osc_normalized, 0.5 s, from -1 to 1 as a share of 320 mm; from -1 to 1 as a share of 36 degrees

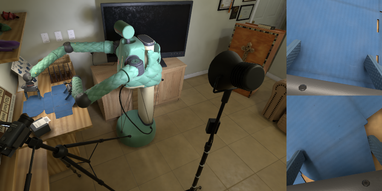R 1020 -147 139, 8 34 -94, 92 -38 -6, 110. L 731 -71 138, 69 2 -73, 3 -100 0, 110. Base. Camera 621 1563 1247, -33 -72 -61, -91 41 1

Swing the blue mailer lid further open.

[-0.006, -0.005, 0.096, 0.130, 0.279, 0.018, -0.97, 0.000, 0.000, 0.000, 0.000, 0.000, 0.000, -1.00, 0.000, 0.000, 0.000]
